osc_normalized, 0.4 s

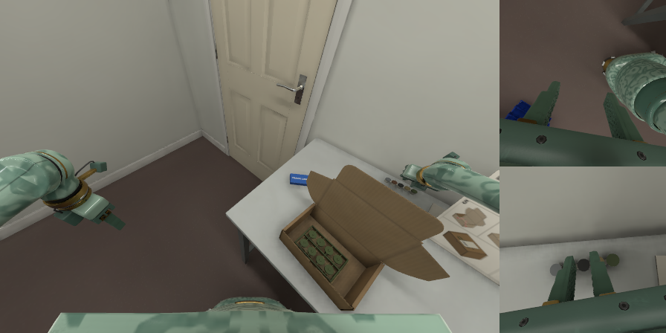R 537 -641 865, 49 -39 -78, -61 -79 1, 20. L 326 387 954, 0 0 -100, -34 -94 0, 60. Base. Head 0 49. Camera 135 0 1399, 66 0 -75, 0 -100 0

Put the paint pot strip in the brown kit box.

[0.006, -0.008, -0.125, -0.001, -0.010, -0.017, 0.82, 0.000, 0.000, 0.000, 0.000, 0.000, 0.000, -0.09, 0.000, 0.000, 0.000, 0.000, 0.000]
